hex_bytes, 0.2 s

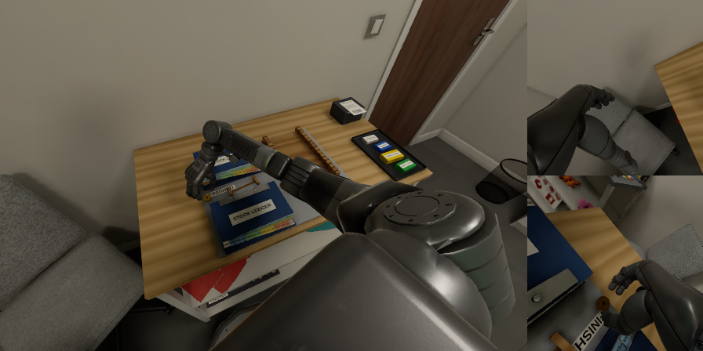R -202 607 430, 0 100 -1, -72 0 -69, 35, tips 15 21 124, 24 72 125, 6 72 125, -10 41 66, -22 39 59. L -464 221 234, 0 100 0, 62 0 -79, 96, tips 15 12 123, 21 -106 124, 4 -106 125, -13 -107 122, -28 -104 102. Base. Head -38 50. Camera 662, 0 77 64, 100 0 0

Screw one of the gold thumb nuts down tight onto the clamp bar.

8058028AF800800800A15800800800800800800800800800800800800800800800800800800800800800000800800800800800800800800800800800800800800800800800800800800
